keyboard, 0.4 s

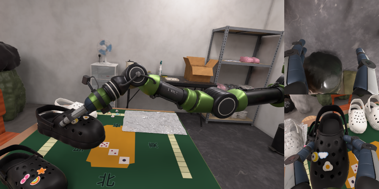R -204 235 466, -74 64 20, 27 0 96, 76, tips 0 -52 145, 12 37 146, -12 44 146. L 207 820 170, -20 98 -1, 98 20 3, 126, tips 0 75 145, 12 -74 147, -12 -74 147. Camera 1192, 2 29 96, 100 -8 0

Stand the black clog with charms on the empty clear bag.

R> d56 f13 w71 x15
